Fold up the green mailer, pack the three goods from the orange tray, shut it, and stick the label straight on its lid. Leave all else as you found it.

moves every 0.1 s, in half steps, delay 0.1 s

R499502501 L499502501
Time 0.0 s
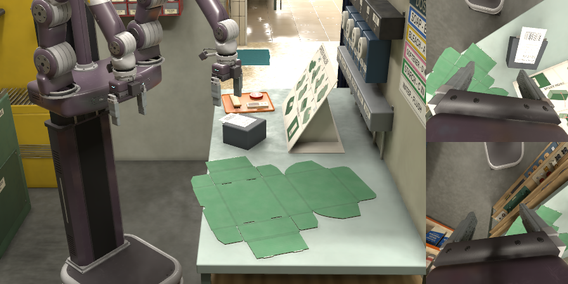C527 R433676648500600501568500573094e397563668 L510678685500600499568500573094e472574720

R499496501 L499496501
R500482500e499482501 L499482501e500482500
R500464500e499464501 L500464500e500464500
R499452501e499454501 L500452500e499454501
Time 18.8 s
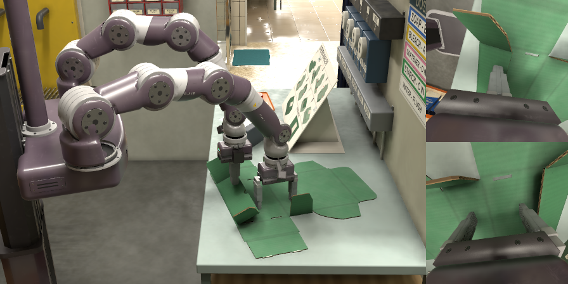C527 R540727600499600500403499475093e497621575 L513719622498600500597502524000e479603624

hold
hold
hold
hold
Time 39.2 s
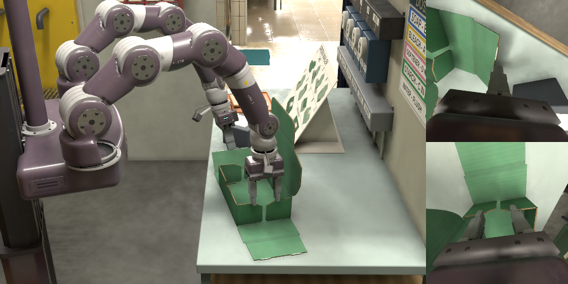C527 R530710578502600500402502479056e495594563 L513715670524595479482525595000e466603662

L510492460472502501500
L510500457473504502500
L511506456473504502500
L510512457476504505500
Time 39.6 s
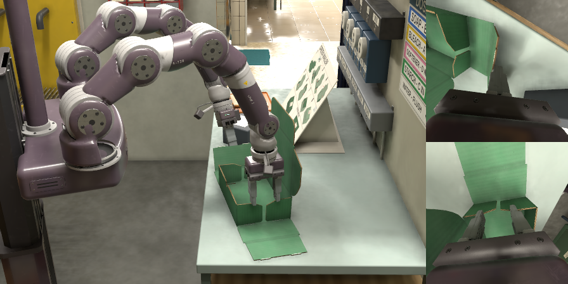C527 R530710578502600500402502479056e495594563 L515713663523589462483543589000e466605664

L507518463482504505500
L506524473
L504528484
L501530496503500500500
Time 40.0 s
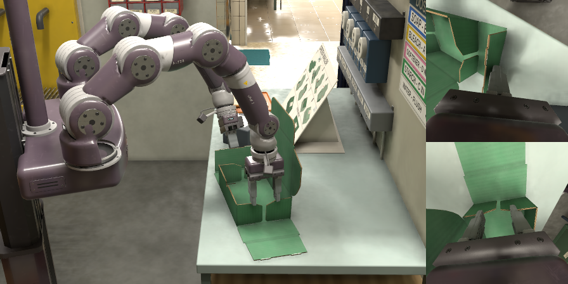C527 R530710578502600500402502479056e495594563 L516716657520586452484551585000e469611664

L501528501510500501500
L501508499519500504500
L502484489527500506500
L506464476531502510500
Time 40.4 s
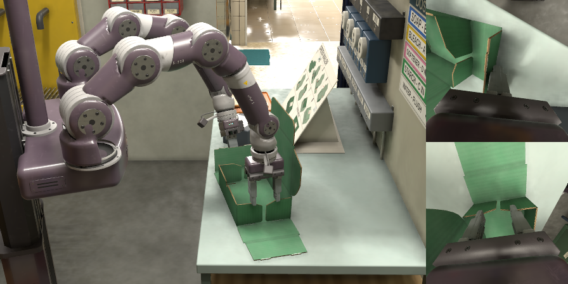C527 R530710578502600500402502479056e495594563 L516718657519590460483543589000e470612662

L509458464532502513500
L510458457533502514500
L511466456530502515500
L509480470519502509500
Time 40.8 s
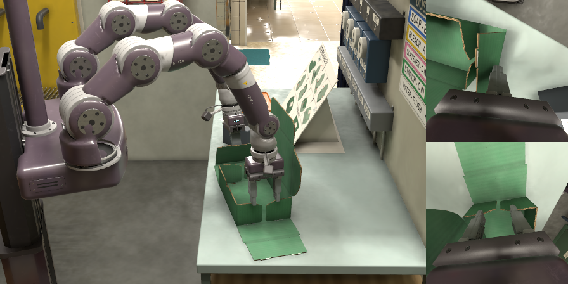C527 R530710578502600500402502479056e495594563 L517709650509598481482520596000e472599650

L507494487509500503500
hold
hold
L511496483514500508514
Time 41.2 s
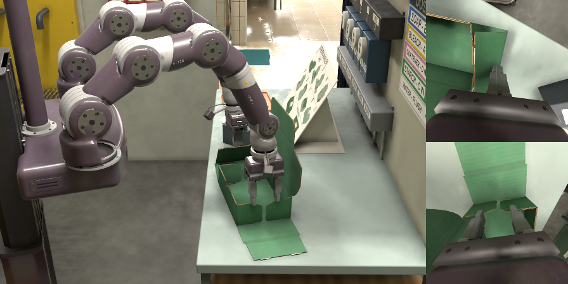C527 R530710578502600500402502479056e495594563 L517707648506599487481514597000e474596645

R493530496499498504504 L516490468526502513524
L517490464522500509500
L514496467510500501520
L513502468
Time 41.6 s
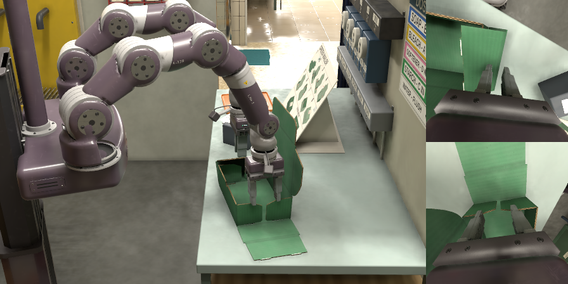C527 R530710578502600500402502479059e495594563 L519705642500600499481501598039e476596637

L512508467501500499506
L514518461501500493500
L518526457501500484500
L517530467501500476500
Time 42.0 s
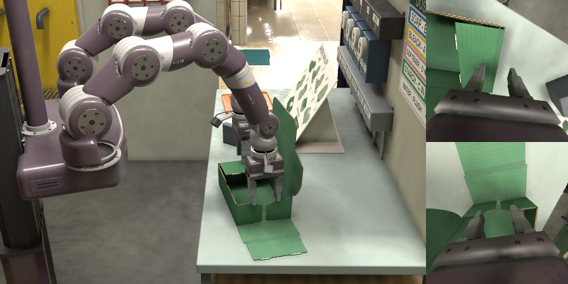C527 R530710578502600500402502479059e495594563 L521707635503600500482500598050e477596632

L518534481502498469497
R491526495 L515536495502498463500
R491520495 L514538500500500462497
R491518495 L509536503500500462500
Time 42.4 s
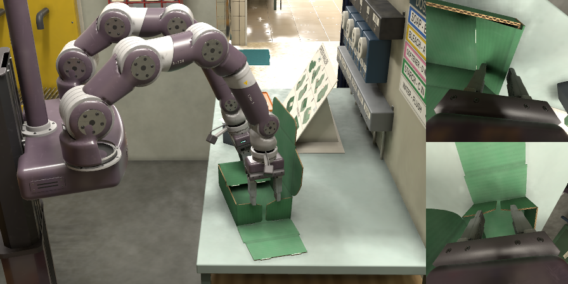C527 R530710578502600500402502479059e495594563 L525713631526597502481504598045e476598629

L503532506500498462497
R491518497500500503500 L499522510502496463500
L497512509503498467495
L500506511513500477500
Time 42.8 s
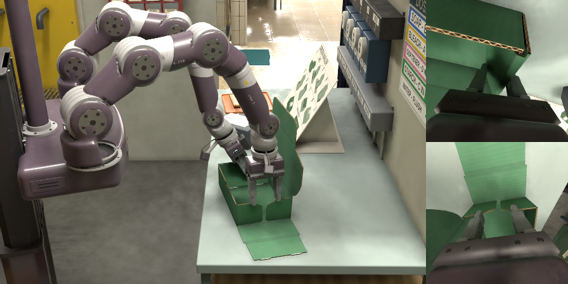C527 R530710578502600500402502479059e495594563 L526718632550586503481508598038e474603630

L502502513524500486493
L502500513527500495500
L499500513528500499495
L499502513526500502500
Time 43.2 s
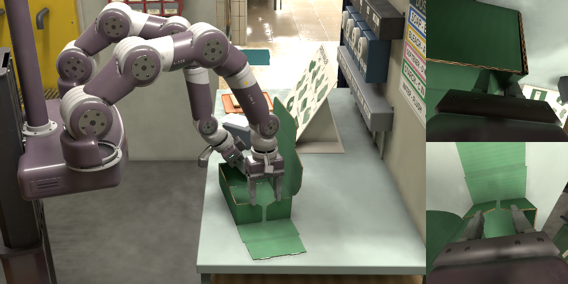C527 R530710578501600500402501479060e495594563 L526718634558580515482495598029e474605627

L498504514524498503490
L496504513521498504500
R494518497 L496508510519498504500
L497506506
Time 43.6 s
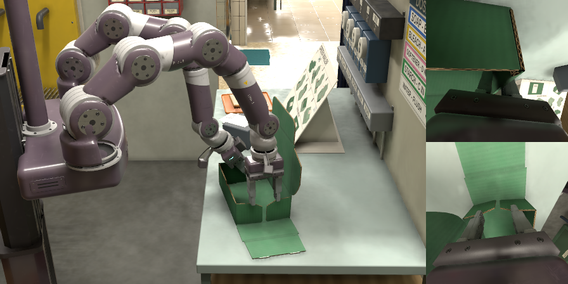C527 R530710578501600500402501479060e495594563 L526717636557578524482483597023e475606623

L497508506
L499514504
L499520504506498503496
L499528504504498501508
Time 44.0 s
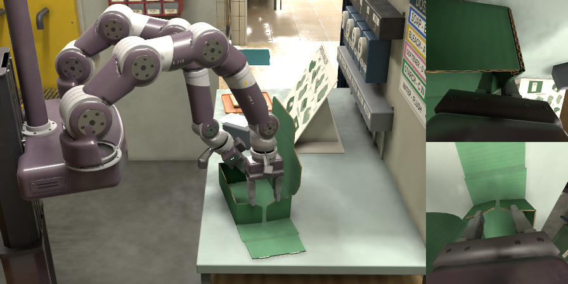C527 R530710578502600501402502479060e495594563 L526717636557578526482481597023e475606622

R503504500500500500500 L501504501500500500500
hold
hold
L499502499501500501490
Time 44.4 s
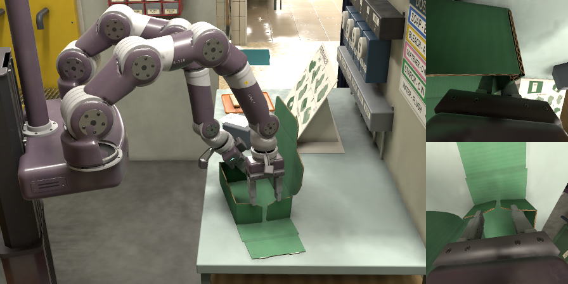C527 R530710578502600500402502479060e494594563 L526717637557578525482482597022e475606623

hold
hold
R497506500 L497504503506498500503
hold
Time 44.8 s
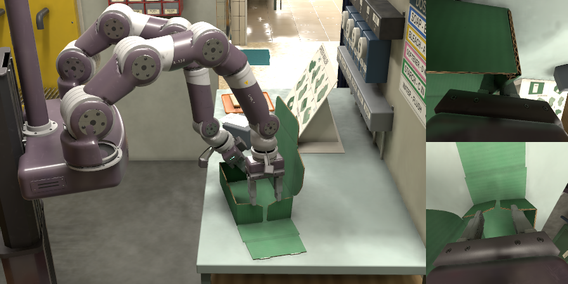C527 R530710578502600500402502479060e495594563 L526717636557579523483484597020e475605623

hold
L499502501
R499500499500500500500 L499502499500500500500
hold
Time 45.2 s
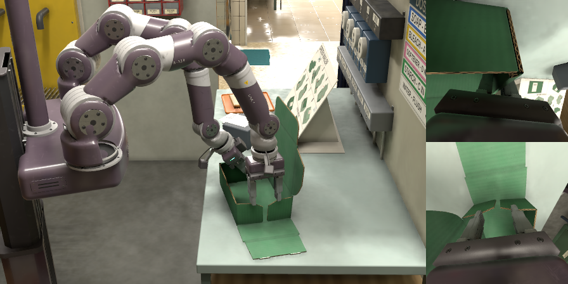C527 R530710578502600501402502479060e495594563 L526717636557578525482482597021e475606623

R497502500
L497500500500500500500
hold
hold
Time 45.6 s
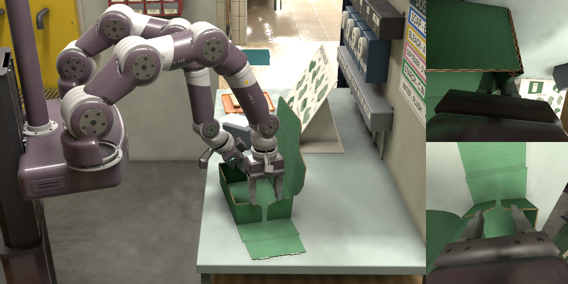C527 R530710578502600500402502479060e494593563 L526717636557578525482483597021e475606623

hold
R499508499 L499502501
R497512500500500500503 L499502504503500500500
R496512499 L500502508504502501500
R493512499 L502500513506504503500
L502500513
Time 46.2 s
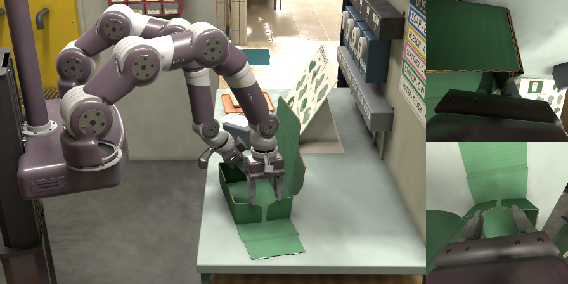C527 R530710578502600501402502479063e495594563 L526717637557578525483481597021e475606623

L499504507
L499510504
L497514503
L499520501
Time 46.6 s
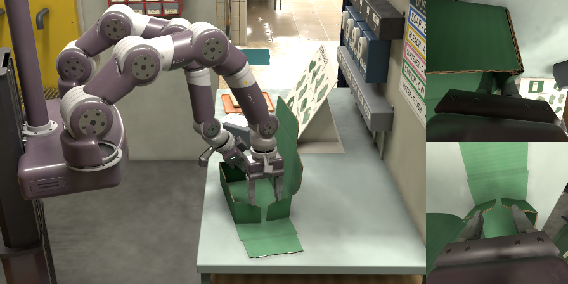C527 R530710578502600501402502479063e494593563 L526718638557578525484480597022e475606624

L497528503
L499530501
L497532500
L497528500
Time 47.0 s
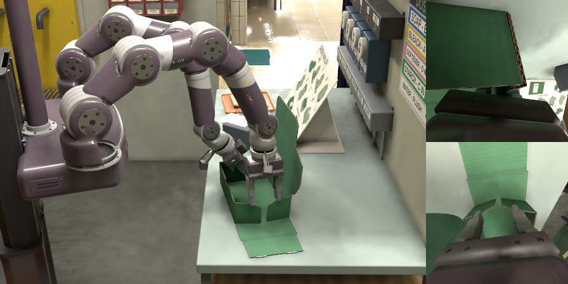C527 R530710578502600501402502479063e494594563 L527720638557578525484480597023e476609624

hold
hold
hold
hold
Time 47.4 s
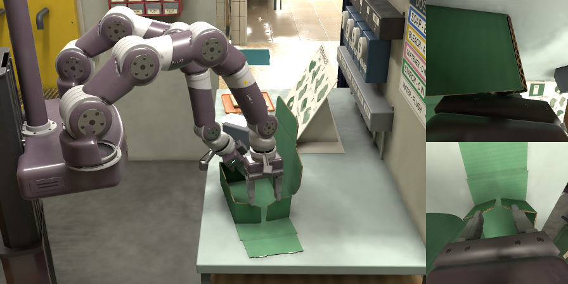C527 R530710578503600501402503479063e494594563 L526721638556579525484481597023e476609624

hold
L503502500500500500500
R499510499
L503502500
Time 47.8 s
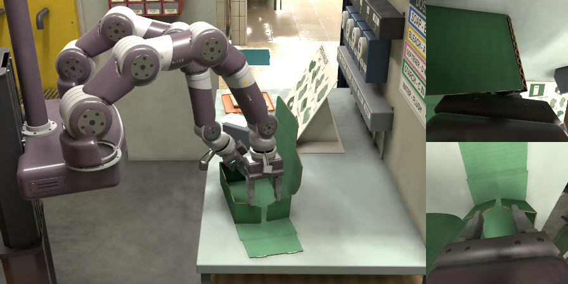C527 R530710578502600500402502479063e494594563 L526721638555580524485481597023e476609625

hold
hold
L500502500500500500500
hold
hold
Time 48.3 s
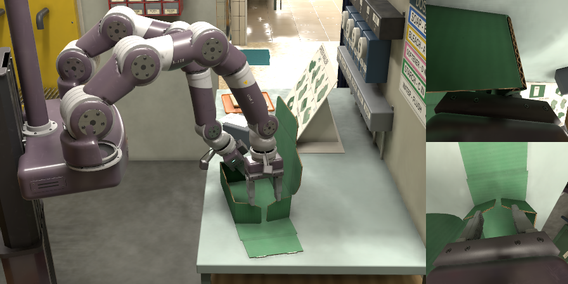C527 R530710578502600500402502479063e494593563 L526721638555580523485482597022e476608625

hold
R497510506 L500512500506500497508
R496510513 L499520501508500494500
R496508519 L497522500
R495506517
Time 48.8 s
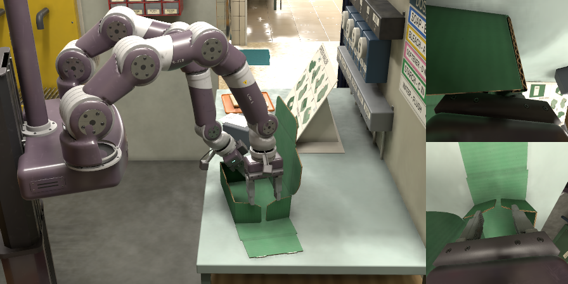C527 R530710579502600500402502479063e494594563 L527721638556579524485481597030e476609625

R495494511
R496480502500502500493
R495466485501508499500
R493464469503516497460
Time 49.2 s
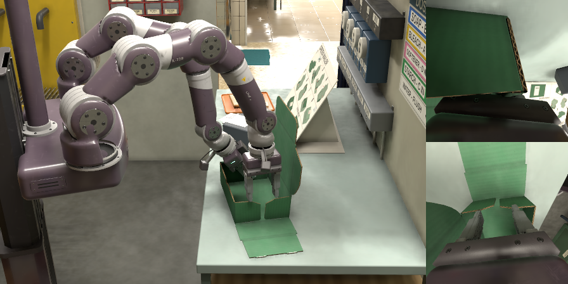C527 R529708581502600500402502479061e493592565 L526721638555580524485480597030e476609624

R496478461504526498460
R503492459504534498474
R507502460504540498500
R506504462504540498500
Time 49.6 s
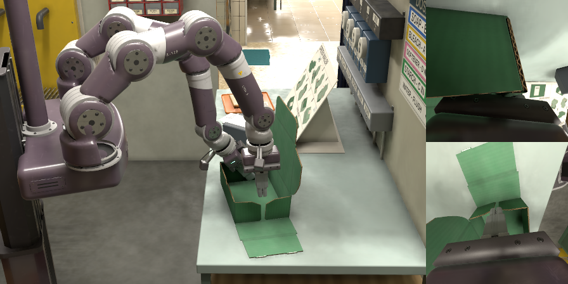C527 R528703574504600502400504496000e492586559 L526721638555580524485480597030e476609625

R506504462506538497500
R504506460506538497500
R504508460504538498500
R507510460504538498500
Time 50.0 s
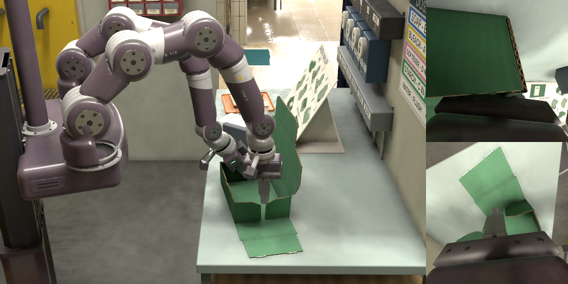C527 R529703566507600505403505525000e493585553 L526721638555580524486480597030e476609625

R509512462506538497500
R507514463504538496500
R504516463504538496500
R504518463504540498500
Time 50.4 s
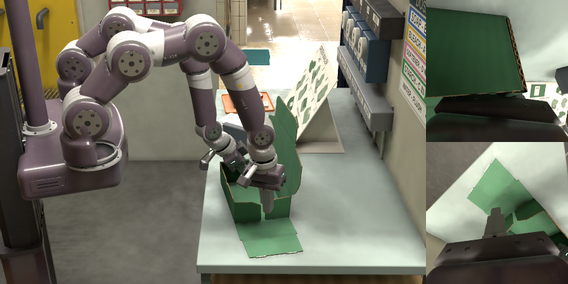C527 R531705558510599506414506551000e494586548 L526721638555580524486480597030e476609625

R506520464504540498500
R506522467506538497500
R507524469506538497500
R506526470506538497500
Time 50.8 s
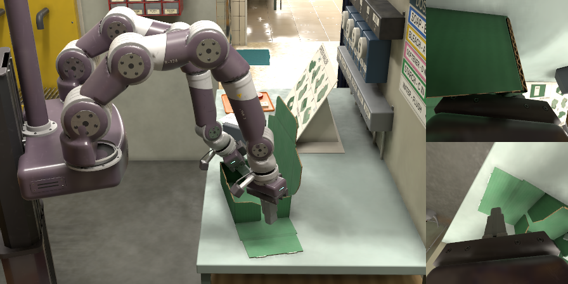C527 R532709550513599506432505573000e496588543 L526721638555580524486480597030e476609625

R506526470504538496500
R505526472504538496500
R506526470506538497500
R508528471506538497500
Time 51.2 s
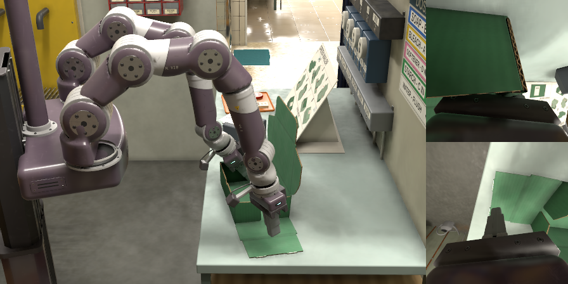C527 R533714544517598505455503589000e497593539 L526721638555580524486480597030e476609625

R505528472504538498500
R503526476504536498500
R502516483503524497500
hold
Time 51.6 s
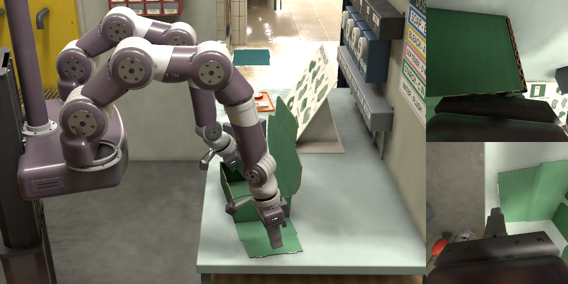C527 R534719538520598504481500598000e498598536 L526721638555580524486480597030e476609625

R500502500
hold
R501506501
R501518499
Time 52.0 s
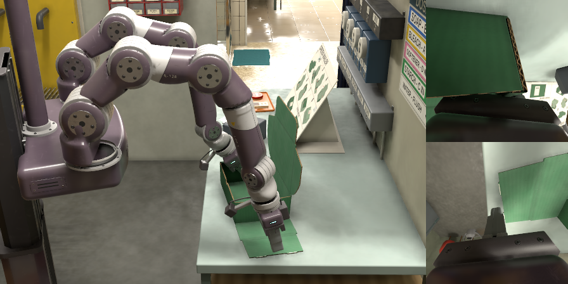C527 R534720537521598503485500599000e497599535 L526721638555580524486480597030e476609625

R501532499 L499518501
R501534501
R500530506
R502520510
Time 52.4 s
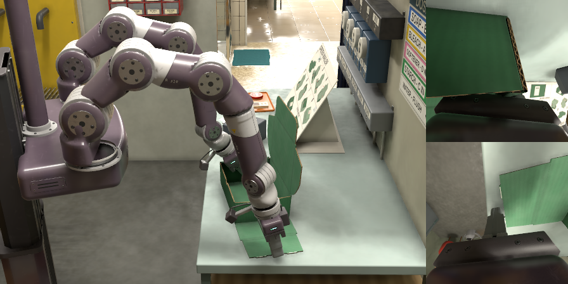C527 R535725537521598503485500599000e497604535 L526721638555580524486480597030e476609625

R499512513
R500506514
R499506516
R502504513
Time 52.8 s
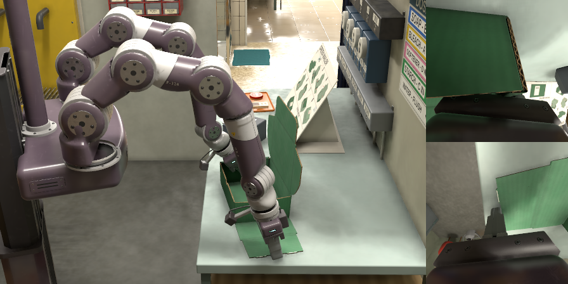C527 R534727539521598503485500599000e498605537 L527721638555580524486480597030e476609625

hold
R500502511
R500500511
R500496511
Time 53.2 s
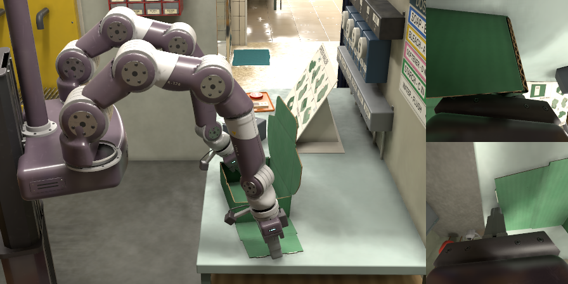C527 R534727539521598502485501599000e498605537 L527721638555580524486480597030e476609625

R500492511 L497518503
R500488511504500501500
R499484510509500503500
R498478511516500504500
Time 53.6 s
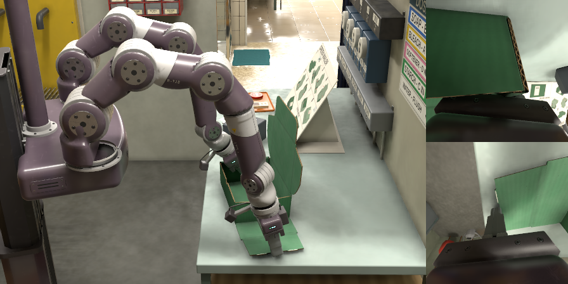C527 R535725540521598503485500599000e498604537 L526721638555580525486480597030e476609625

R498476511521500504500
R496474513526500505500
R496474516530500506500
R496476521531500507500
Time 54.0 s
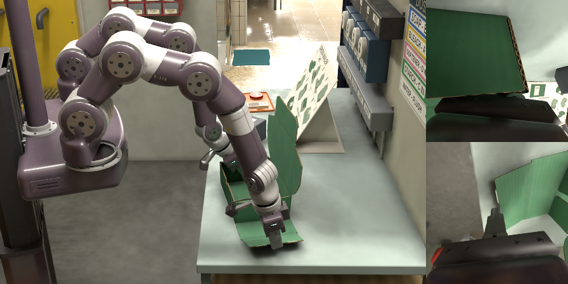C527 R534719541519597517485486598000e492602533 L526721638555580525485480597030e476609625

R497478527531500507500
R495484534527498509500
R494490538526498510500
R493500546526496510500
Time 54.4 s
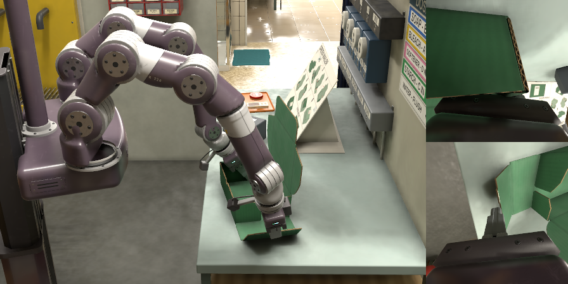C527 R534715546513593536486466593000e490602529 L526721638555580525485480597030e476609625

R494506544523496511500
R494512541520496511500
R497516535517496508500
R494522527511498505500
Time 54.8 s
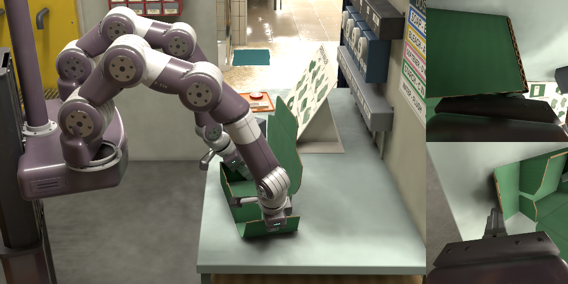C527 R533716554505587549487451586000e492606529 L526721638555580525485480597030e476609624

R496526516503500503500
R500530503496500499500
R501528499489500498500
R500506503480500498500
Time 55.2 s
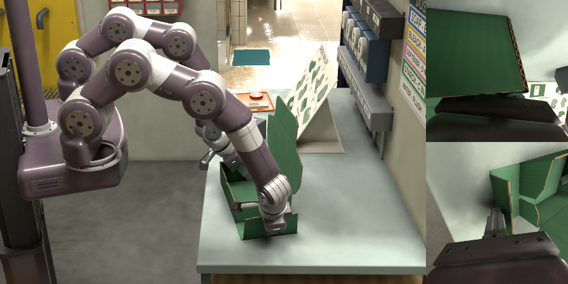C527 R532720556504586550487451586000e494611529 L526721638555580525485480597030e476609624

R498482511473500499500
R495464526467500500500
R494458536466498501500
R494460544466498504500
